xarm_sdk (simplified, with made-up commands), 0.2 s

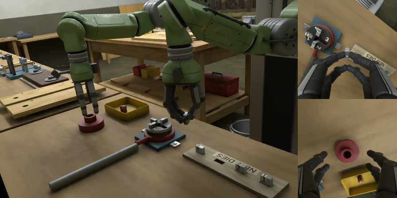R 646 -246 83, -1 0 -100, -25 -97 0, 96, tips 18 -56 147, 18 56 147, -18 56 147, -18 -56 147. L 514 94 104, -1 1 -100, -56 83 1, 4, tips 18 9 146, 18 -11 146, -18 -5 145, -18 5 145. Base. Camera 927 588 389, -50 -80 -34, -82 56 -10
right.set_servo_cartesian([646.2, -246.0, 82.8, 179.9, 0.3, -14.4])
right.set_gripper_position(647)
right.move_thumb(18.4, -56.1, 146.9)
right.move_index(18.4, 55.8, 146.7)
right.move_middle(-18.4, 55.6, 146.7)
right.move_ring(-18.4, -55.6, 147.0)
left.set_servo_cartesian([514.3, 93.6, 103.6, 179.5, -0.2, -146.0])
left.set_gripper_position(25)
left.move_thumb(18.4, 8.9, 146.0)
left.move_index(18.4, -10.9, 146.1)
left.move_middle(-18.4, -5.0, 145.2)
left.move_ring(-18.4, 5.0, 145.2)
base.move(0.0, 0.0, 0.0)

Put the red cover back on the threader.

right.set_servo_cartesian([646.2, -246.0, 82.9, 180.0, 0.2, -14.5])
right.set_gripper_position(649)
right.move_thumb(18.4, -56.3, 146.9)
right.move_index(18.4, 56.2, 146.7)
right.move_middle(-18.4, 56.0, 146.6)
right.move_ring(-18.4, -55.9, 147.0)
left.set_servo_cartesian([517.7, 68.4, 103.8, 179.9, 0.1, -124.0])
left.set_gripper_position(0)
left.move_thumb(18.4, -10.7, 135.2)
left.move_index(18.4, 17.9, 130.2)
left.move_middle(-18.4, 20.2, 129.9)
left.move_ring(-18.4, -20.2, 129.9)
base.move(-0.1, 0.0, 0.0)
